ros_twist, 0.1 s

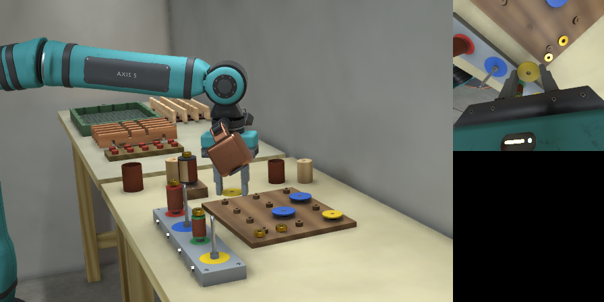R 584 -146 113, 0 1 -100, 91 -42 0, 43. Camera 338 -1430 517, 18 95 -24, 98 -19 -5

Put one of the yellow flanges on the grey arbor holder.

twist: {linear: {x: -0.100, y: -0.213, z: 0.036}, angular: {x: 0.00, y: 0.01, z: 0.26}}
gripper: {position: 0.033}
